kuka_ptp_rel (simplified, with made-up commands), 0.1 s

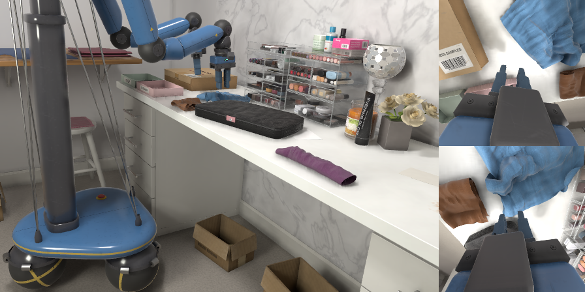R joints -6 12 97 -1 -105 -84, 520 -171 839, 8 0 -100, 100 0 8, 27. L joints -20 16 96 -2 -104 -6, 528 64 861, 14 -1 -99, -42 -91 -5, 26. Torso joints 672. Base. Camera -353 -1533 1126, 51 80 -32, 85 -52 6

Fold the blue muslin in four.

R: PTP_REL {A1 0.09, A2 -0.47, A3 0.62, A4 0.05, A5 -0.43, A6 -0.07}
L: PTP_REL {A1 -0.26, A2 -0.49, A3 0.71, A4 -0.23, A5 -0.36, A6 -3.48}
